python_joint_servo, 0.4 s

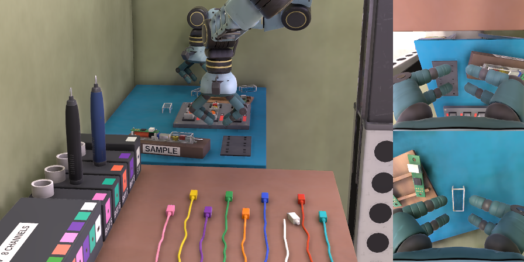R joints -1 28 2 90 28 -90 24, 401 -388 31, 0 0 -100, 90 -43 0, 31, tips 19 -24 108, 19 24 109, -19 24 109, -19 -24 109. L joints 54 61 -99 124 -129 69 70, 301 206 75, 0 0 -100, 100 -3 0, 20, tips 18 18 109, 19 -19 109, -19 -18 109, -19 18 109. Torso joints 876. Base. Camera 222 1682 526, 8 -95 -30, -100 -9 0
right.servo_j([-0.010, 0.494, 0.028, 1.570, 0.491, -1.571, 0.418])
right.gripper.move(0.031)
right.move_thumb(0.019, -0.024, 0.108)
right.move_index(0.019, 0.024, 0.109)
right.move_middle(-0.019, 0.024, 0.109)
right.move_ring(-0.019, -0.024, 0.109)
left.servo_j([0.948, 1.071, -1.724, 2.169, -2.246, 1.197, 1.221])
left.gripper.move(0.020)
left.move_thumb(0.018, 0.018, 0.109)
left.move_index(0.019, -0.019, 0.109)
left.move_middle(-0.019, -0.018, 0.109)
left.move_ring(-0.019, 0.018, 0.109)
torso.move(0.876)
base.move(0.000, 0.000, 0.000)

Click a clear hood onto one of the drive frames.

right.servo_j([-0.002, 0.474, 0.008, 1.491, 0.472, -1.499, 0.406])
right.move_middle(-0.019, 0.025, 0.109)
left.move_thumb(0.019, 0.019, 0.109)
left.move_index(0.019, -0.018, 0.109)
left.move_middle(-0.019, -0.017, 0.109)
